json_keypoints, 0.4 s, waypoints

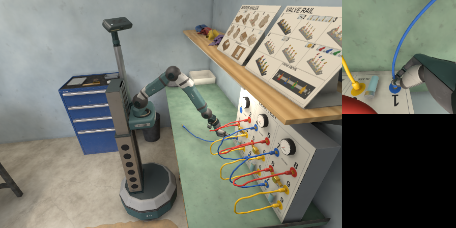R 660 -266 76, 77 -59 -25, 0 39 -92, 0, tips 16 38 125, 17 54 126, 7 45 62. Base. Camera 191 -1246 909, 6 85 -52, 99 -10 -6
{"arm": {"points": [567.2, -195.2, 106.0, 659.6, -269.8, 85.7, 659.6, -262.1, 67.2], "thumb": [16.2, 37.6, 125.4], "index": [16.7, 54.2, 126.4], "middle": [6.6, 45.4, 62.4]}, "base": [0.0, 0.0, 0.000]}

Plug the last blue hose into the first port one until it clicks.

{"arm": {"points": [590.9, -193.5, 107.5, 683.8, -268.2, 89.9, 684.1, -260.6, 71.0], "thumb": [19.2, 72.6, 109.4], "index": [22.8, 19.1, 108.4], "middle": [6.6, 45.4, 61.9]}, "base": [-0.2, 0.0, 0.000]}
